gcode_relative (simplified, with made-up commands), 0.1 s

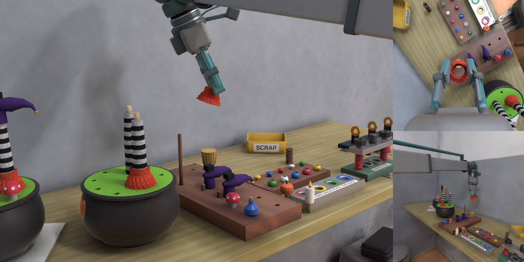R 1038 22 1013, -18 -35 -92, -88 48 -1, 32. Camera 315 629 1152, 77 -59 -24, -61 -79 -3

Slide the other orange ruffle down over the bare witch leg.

G91 G1 X-1.6 Y5.4 Z4.6 A1.7 B-1.3 C-3.3 S25.4
